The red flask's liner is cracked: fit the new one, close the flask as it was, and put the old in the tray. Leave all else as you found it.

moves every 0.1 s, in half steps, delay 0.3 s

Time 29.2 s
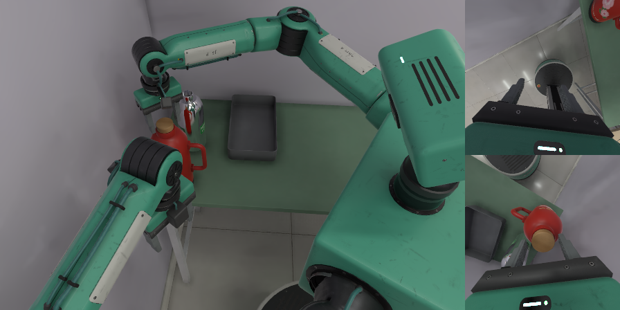C550 R454674425500600500417500444066e541624458 L469661337500600500563500578075e436631254

hold
R504498499
hold
hold
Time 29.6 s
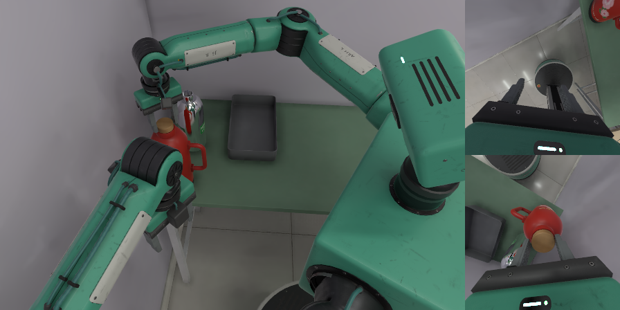C550 R454674425500600500417500444045e541624458 L469661336500600500563500578075e436631254

hold
R504492501
R504484501
R504474501
R502472500
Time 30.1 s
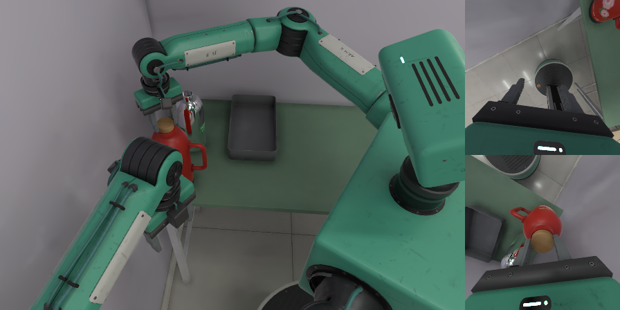C550 R454674425500600500417500444045e541624458 L469661336500600500563500578075e436631254

R502482500
hold
hold
R506476499
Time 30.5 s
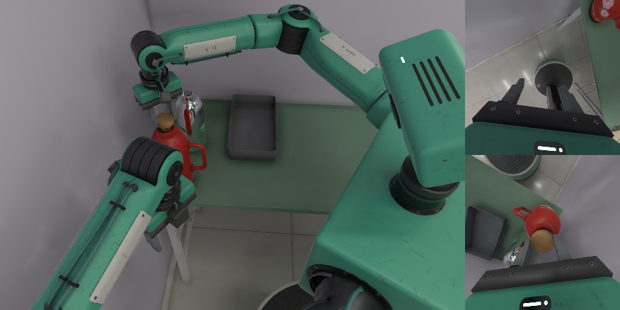C550 R454670425500600500417500444045e541622458 L469661336500600500563500578075e436631254

R516458500
R551462502
R586476505
R604486506e576490549
R612494507 L503498506
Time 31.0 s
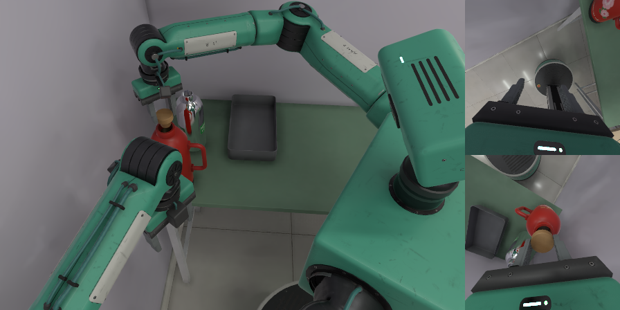C550 R455665425500600500417500444045e542620458 L469661337500600500563500578075e436631254

R614502504 L499498520e495494517
R612510505 L496500541e493476533
R606528506 L490502566e491472558
R596550505 L485502587e488482581
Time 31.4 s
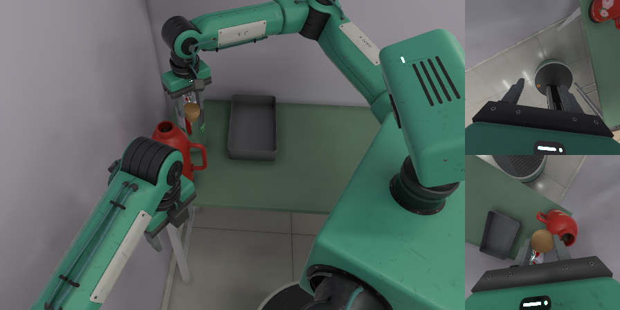C550 R476662426499600500417500444045e558617468 L469661337500600500563500578075e436631254

R578574504 L485502599e488494593
R559590503 L483502602e493496596
R547600501 L482502602
R540602498 L483502602
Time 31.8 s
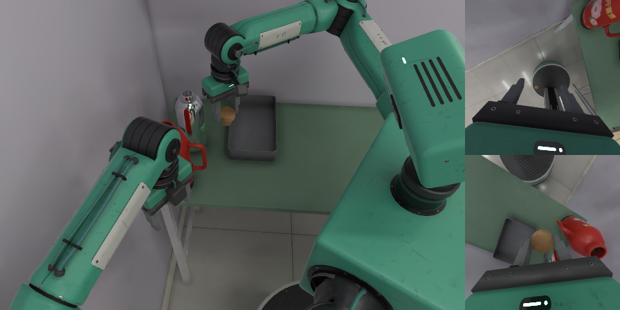C550 R499668427500600500417500444045e576621477 L467662351500600500563500578075e434626266

R536600498 L483502602
R534602499e521548507 L483502602
R528604500e515542504 L483502602
R522604499 L483502602e524496591
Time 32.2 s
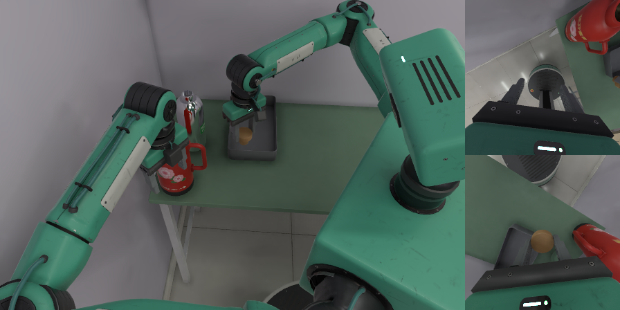C550 R509690427500600500417500444045e585632480 L463663374500600499563501578075e434626288

R516602500 L482502602
R508594499 L482500602
R504576497 L483504596
R502552498500500502500 L485502587
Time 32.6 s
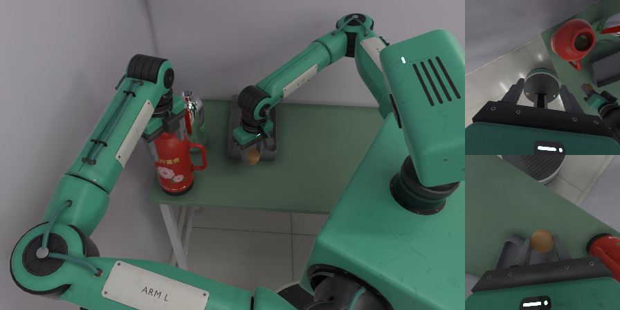C550 R516714427501600500417500444045e589642481 L459664397500600499563501578075e438625308

R501532496 L488500567
R501520496 L493498544
L495498519
L498498502
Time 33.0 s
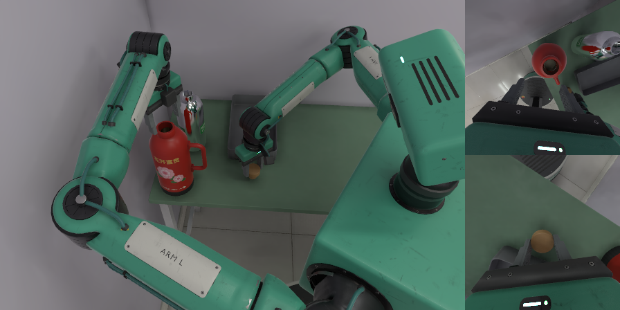C550 R517731428500600500417500444045e588651480 L455664419500600499563501578075e446625327

hold
hold
hold
hold
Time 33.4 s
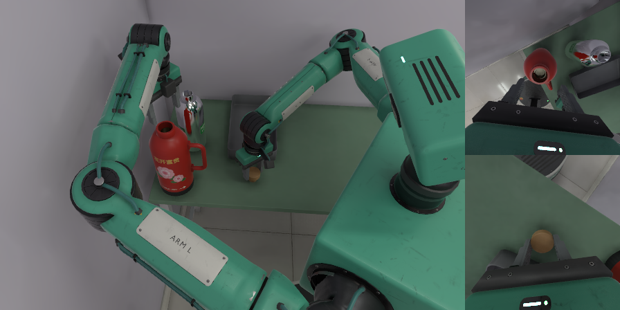C550 R517734428500600500417500444045e588652480 L454665425500600499563501578075e449625333

R500500498 L499498496
R497500496 L497498494
hold
L499498496
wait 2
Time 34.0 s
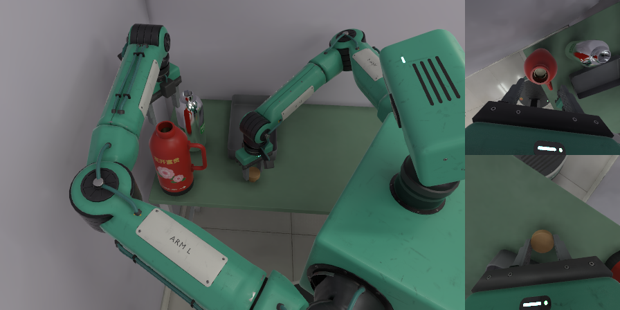C550 R516734427500600500417500444045e588652480 L454664425500600500563501578075e449625333

R500498498500500500531 L497516494500500500497e498506498
R500496498 L495536493e495514495
R499482496 L495552493
R499462496 L497560494
R502438498 L497548496
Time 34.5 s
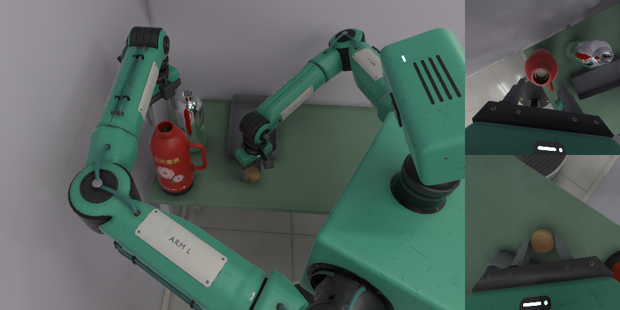C550 R516734427500600500417500444059e587652480 L453667424500600499563501578072e449625332

R502420498 L499530496
R502410498e505454503 L502512498
R502404498 L501504496502500500468
R500402498 L501500496
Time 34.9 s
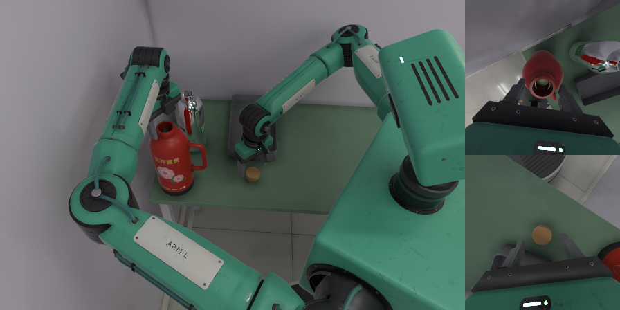C550 R516724427500600500417500444076e588649481 L452679424500600499563501578072e447631331

R499404496
R500404498
R502404498e502454498
R502410498
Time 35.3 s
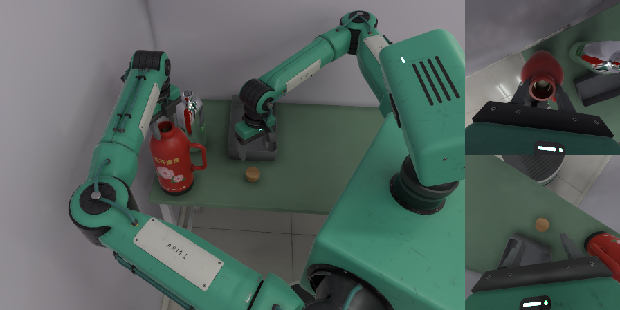C550 R516703427500600500417500444076e591639481 L452680424500600500563500578053e447632331

R500418498
R500436498
R499458496
R501478496
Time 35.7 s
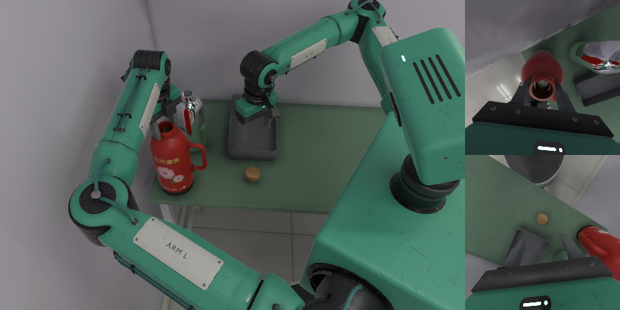C550 R516683427500600500417500444076e592629481 L452680424500600500563500578053e447632331

hold
hold
hold
R500498498
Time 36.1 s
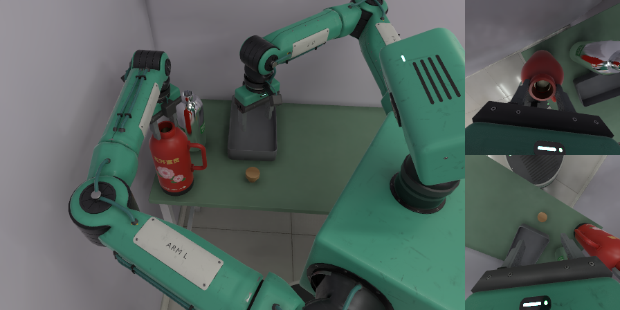C550 R516675427500600500417500444076e592625481 L452680424500600500563500578053e447632331

hold
L499504496
L499510496
L500518498
L500524498
L500526498500492500500
L500526498500482500500
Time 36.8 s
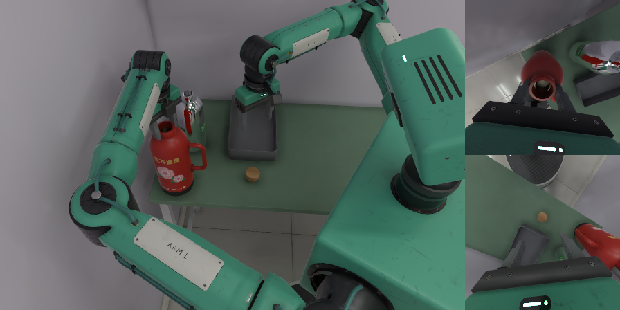C550 R516675427500600500417500444076e592625481 L452680424500600500563500578053e447632331

L499526496500464500500
L499526496500446500500
L499526496500420498500e501508504
Re500496500 L500526498500398498500e500506502
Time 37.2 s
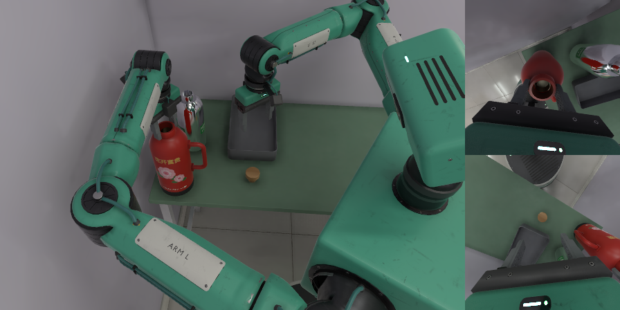C550 R516675427500600500417500444076e592625481 L453680424499600500556500583053e447633331

L500524498500390498500e501510504
L500522498500390498500
L502522498500390498500
L500520498500390498500
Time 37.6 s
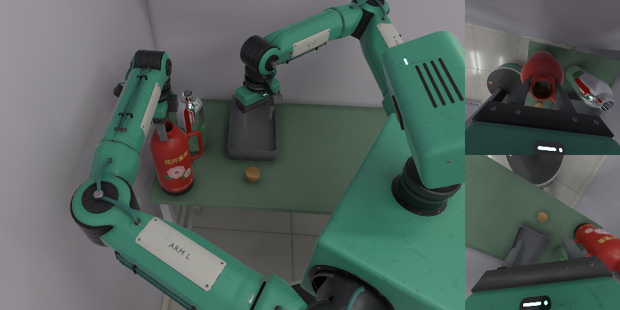C550 R516674427500600500417500444076e592626480 L452680424499600500495500600053e447632331

L499518496500392498500e498508498
L502516498500392498500e500502500
L502514498500390498500e500504500
L500512498500390498500e500508502
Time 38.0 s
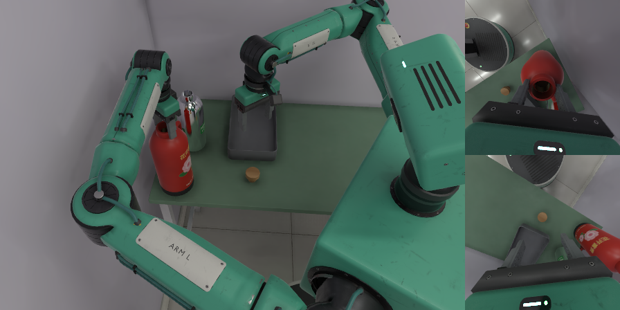C550 R516675427500600500417500444076e592626480 L452680424499600500423499563053e447632331

L500512498500390498500e500508500
L502510498500388498500e500508500
L499508496502390498500e500502498
L500506498502390498500
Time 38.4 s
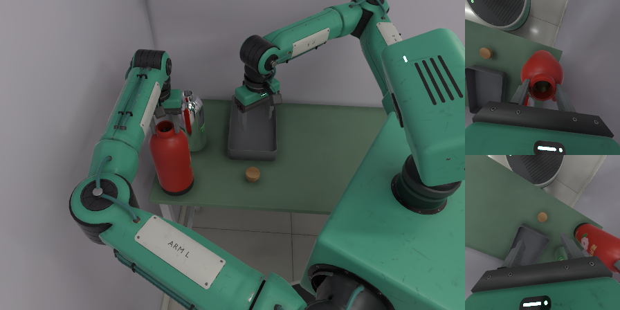C550 R516675427500600500417500444076e592625480 L452680424499600499401499486053e447631331

L500506498502390498500
L500506498502390498500
L500506498502390500500e500500500
L502506498502390500500
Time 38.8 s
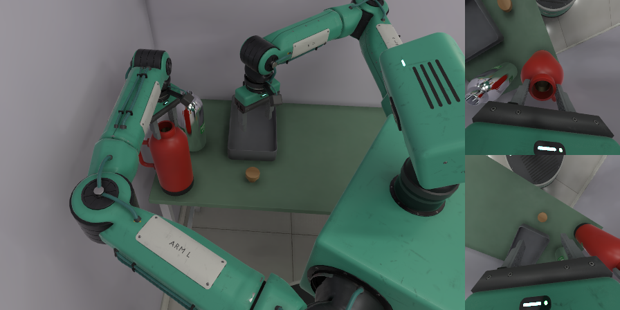C550 R516675427500600500417500444076e592626480 L453680424499600499445499416053e447630331

L500506498502394500500
L500504498502402500500
L500504498502422500500e500498500
L499504496502446500521
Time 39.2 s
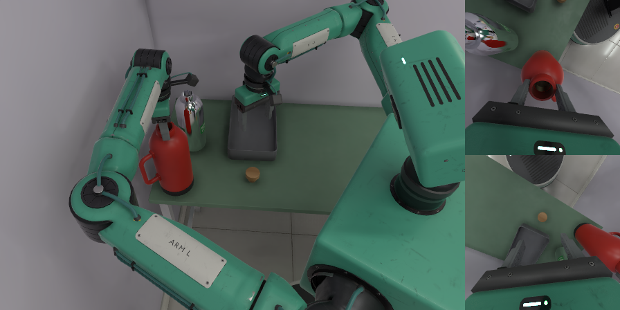C550 R516675427500600500417500444076e592625480 L453680424499600499525499403053e447629331

L499500496502472500500
L500496498502496500500
L502492498502532500500
L503494495500564502500
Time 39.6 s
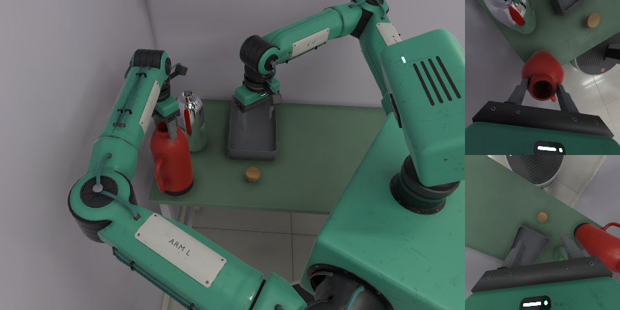C550 R516675427500600500417500444076e592625480 L452680424500600499569500428071e447629331

L501498496500588502500
L500500498500602500500e503502504
L500500498500608500500
L502498498502610500500
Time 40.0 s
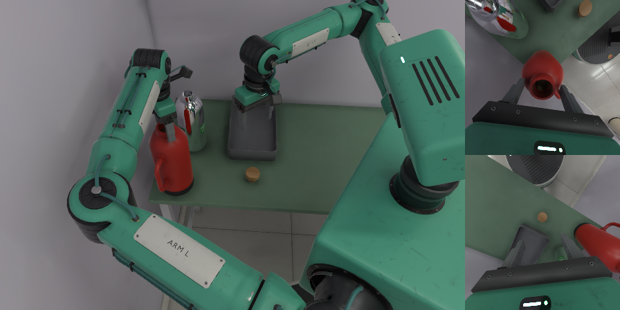C550 R516675427500600500417500444076e592625480 L453679424499600500542500409074e447629331

L501498496500608500500e503504504
L499498496500608500500
L502496498500608500500
L502498498500608500500e503502504
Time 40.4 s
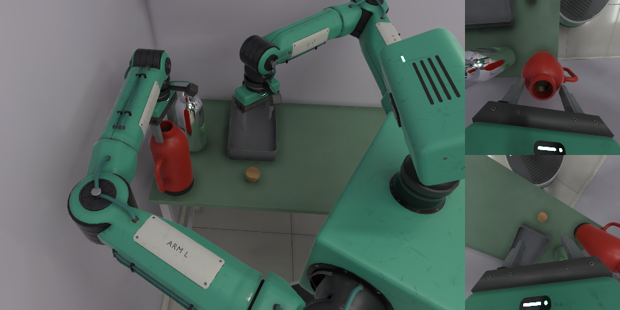C550 R516675427500600500417500444076e592625480 L452679424500600500462500407074e447630331

L501500496500608500500
L499498496502610500500
L502498498502610500500e501508504
L502498498500608502500
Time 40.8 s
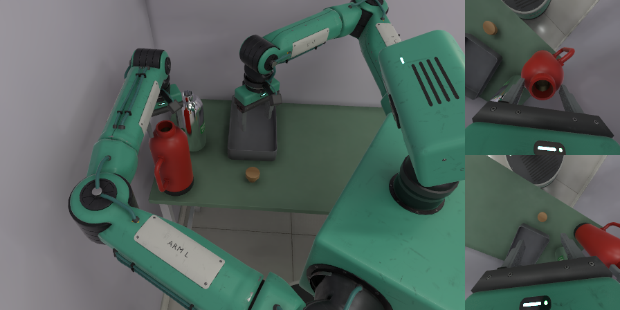C550 R516675427500600500417500444076e592625480 L452679424500600499406500466074e447630331

L501500496500608502500e503500504
L501500496500608500500
L499496496500608500500
L500498498502608500500e503500504
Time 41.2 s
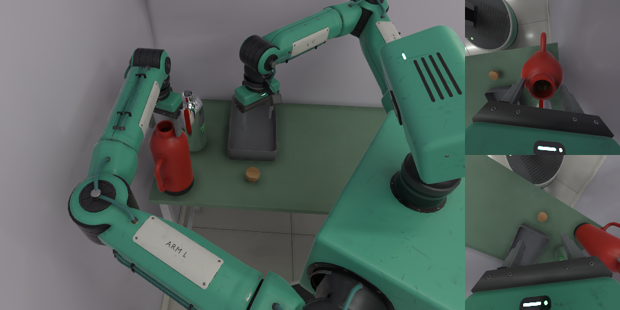C550 R516675427500600500417500444076e592624480 L453679424500600500412500547074e447631331

L500500498502608500500
L499496496500606502500
L501496496500596502500
L502500498502578500500e500502500
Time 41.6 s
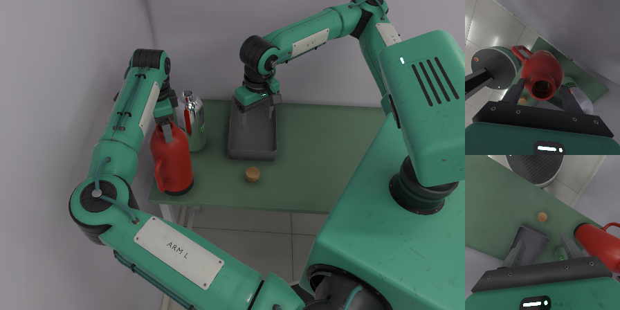C550 R516675427500600500417500444076e592625480 L452679424500600500476500597074e447632331

L502500498502544500500
L501498496500514500500
hold
hold
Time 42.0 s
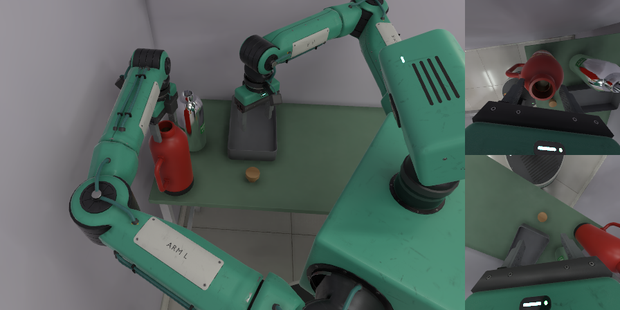C550 R516675428500600500417500444076e592625480 L452679424500600500540500592074e447632331

L502498498500498500466
hold
hold
L499498496
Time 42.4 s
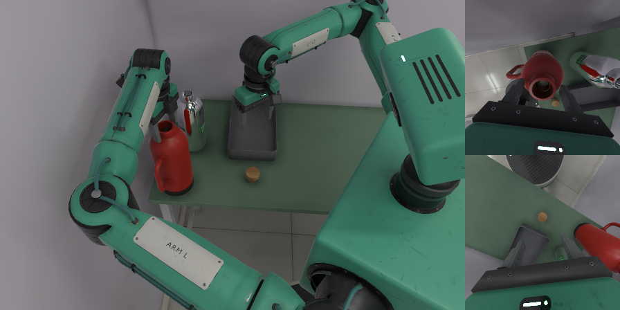C550 R516675427500600500417500444076e592625480 L452679424500600499543501590071e447632331

L499498496500494500500
L499500496500468500500
L499502496500436500500
L499502496500412500500e502498502
L500502498500398500500
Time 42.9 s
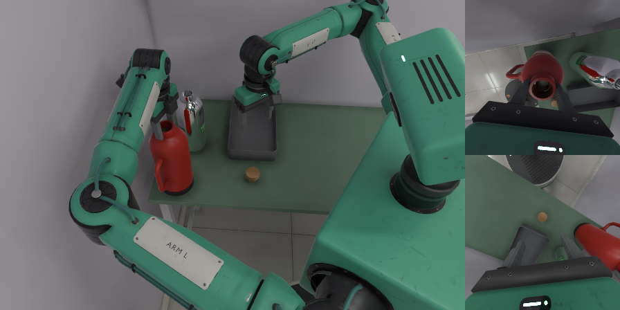C550 R516675427500600500417500444076e592625480 L452679424500600499541501591053e447632331

L500502498500392500500
L499502496500390500500
L499502496500390500500e501500504
L500502498500390500500
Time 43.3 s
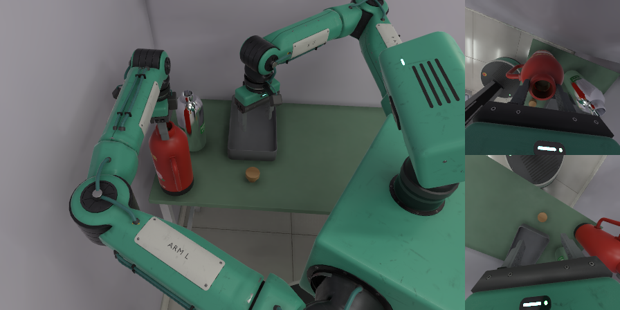C550 R516675427500600500417500444076e592626480 L452679424500600500480500598053e447632331

L501502496500392500500
L501502496500392500500e503498504
L499502496500392498500
L500502498500392498500
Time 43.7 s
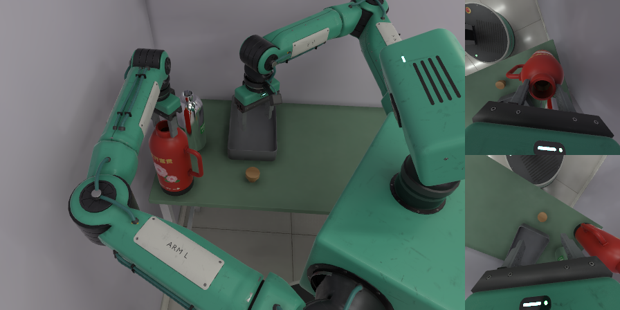C550 R516675427500600500417500444076e592625480 L452679424499600500413499550053e447631331

L502502498500392498500e503498506
L501502496500390498500
L501502496500392498500
L499502496500392498500
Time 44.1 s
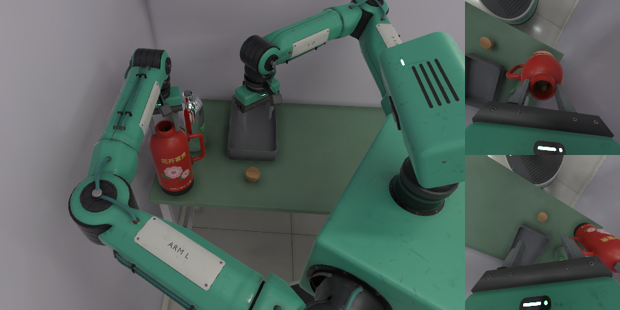C550 R516675427500600500417500444076e592625480 L452679424499600500405499470053e447631331

L499502496500390498500e500502502
L501502496500390498500
L501502496502392498500e500496502
L502502498500394500500
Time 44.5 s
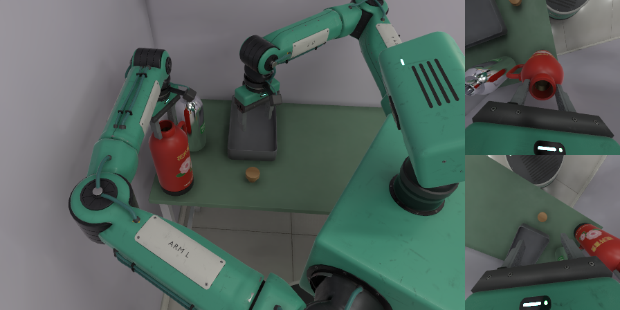C550 R516675427500600500417500444076e592625480 L452679424499600500459499409053e447630331

L500502498500404500500
L499502496500422500515
L499500496500454500500
L501498496500492500500
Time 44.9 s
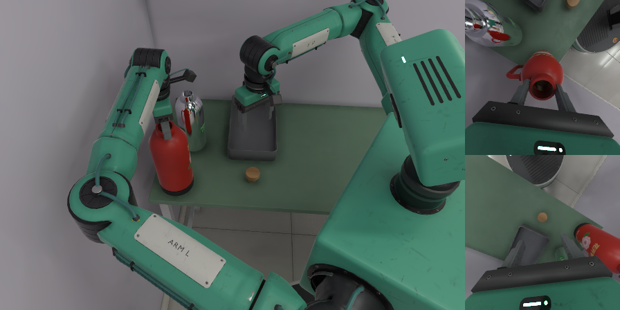C550 R516675427500600500417500444076e592625480 L453679424499600499540500408053e447629331

L501498496500532500500
L499498496500566500500e503498504
L499498496500590500500
L502496498502602500500
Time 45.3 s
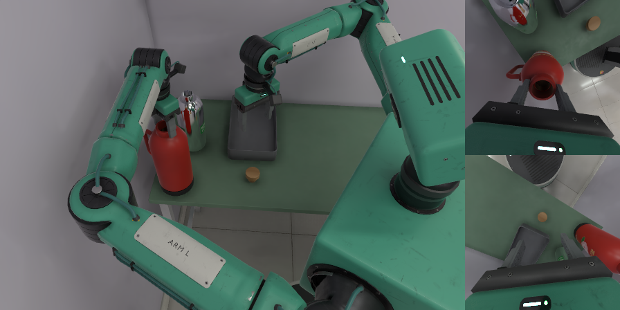C550 R516675427500600500417500444076e592625480 L452679424499600500570500428053e447629331

L502498498502608500500e501506504
L501498496500608500500
L502498498500608500500
L502500498500608500500e503506506
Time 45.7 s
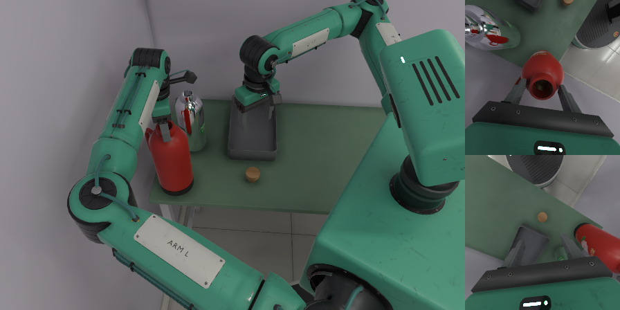C550 R516675427500600500417500444076e592625480 L452679424500600500514500401068e447630331

L499498496500610502500
L501496496502610502500
L501498496500608500500e503504504
L499498496500608500500
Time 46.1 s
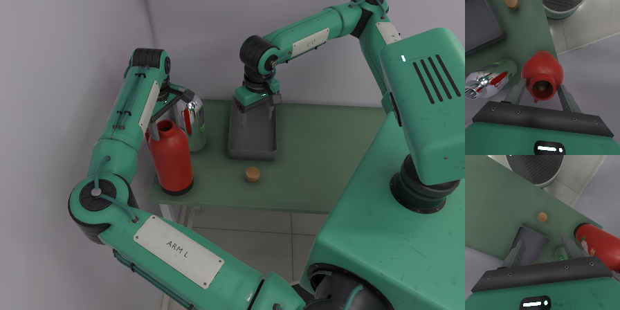C550 R516675427500600500417500444076e592625480 L452679424500600500436500423068e447631331

L500498498500610500500e503504504
L502498498500608502500
L502498498500608502500e502502502
L501500496500608500500
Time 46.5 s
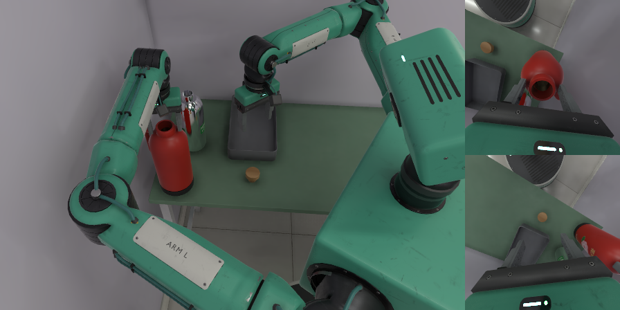C550 R516675427500600500417500444076e592625480 L452679424500600500400500497068e447631331

L499498496500608500500
L502498498502608500500e502498502
L502496498502610500500
L501496496500608502500
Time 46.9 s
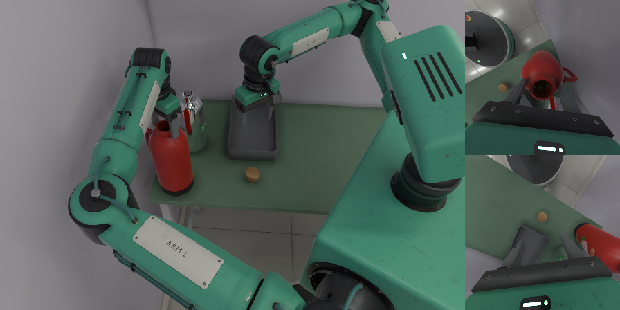C550 R516675427500600500417500444076e592624481 L452679424499600499431500572068e447632331

L499498496500596502500
L500500498500576500500e503502504
L502498498500544500500
hold
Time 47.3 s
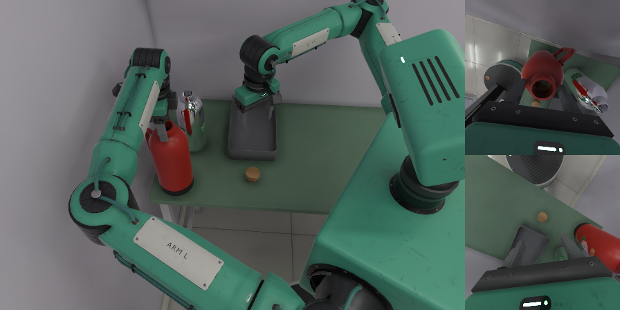C550 R516675427500600500417500444076e592625480 L452679424499600500507500600068e447632331

hold
hold
L499498496502500500472
hold
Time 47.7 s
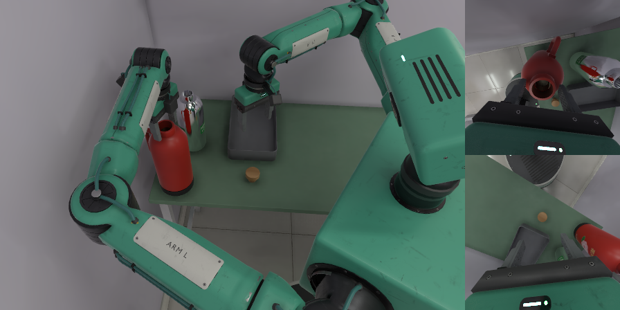C550 R516675427500600500417500444076e592625480 L453679424499600499543501590068e447632331

hold
hold
L502500498500494500500
L501500496500466500500
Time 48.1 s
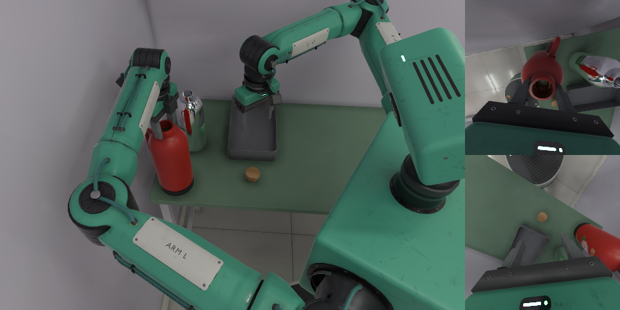C550 R516675427500600500417500444076e592625480 L452679424499600500543500590053e447632331

L501502496500436498500
L500502498500412498500e503502504
L502502498500398498500
L501502496500392500500
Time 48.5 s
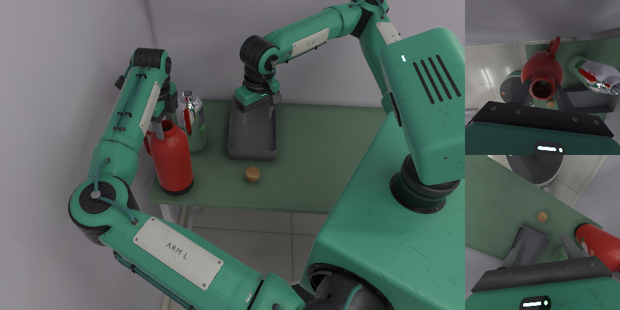C550 R516675427500600500417500444076e592625480 L452679424499600500525500597053e447632331

L501502496500392498500e502498502
L500502498500390498500
L502502498500390500500
L501502496500392500500
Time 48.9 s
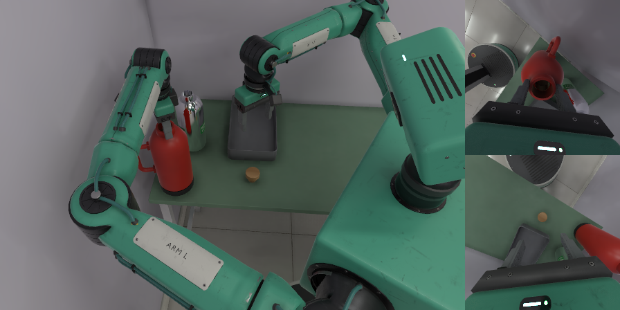C550 R516675427500600500417500444076e592625480 L452679424499600500450500587053e447632331

L499502496500392498500e500502502
L500502498500390498500
L502502498500390498500e503498504
L501502496500392498500
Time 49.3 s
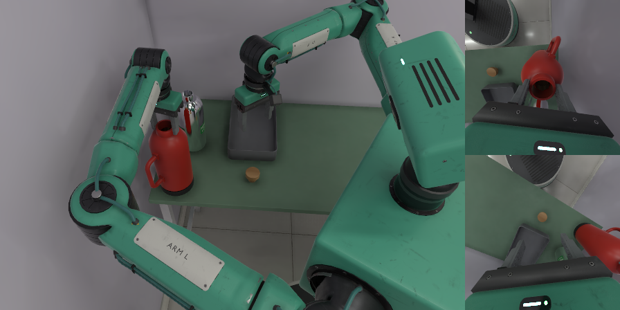C550 R516675427500600500417500444076e592625480 L452678424499600500402499521053e447631331

L499502496500392498500
L500502498500392498500e503500504
L501502496500390498500
L501502496502392498500
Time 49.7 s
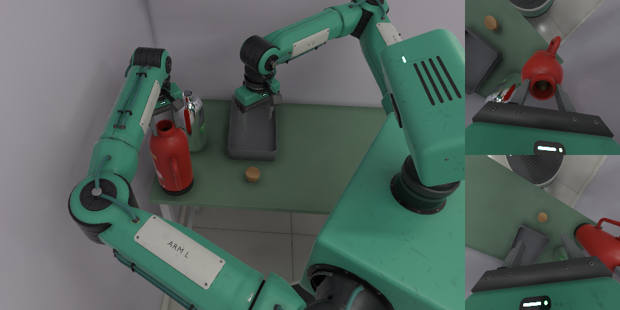C550 R516675427500600500417500444076e592625480 L452678424499600500419499441053e447630331

L499502496502392498500e500498502
L500502498502390498500
L500502498500394500500
L499502496500404500500
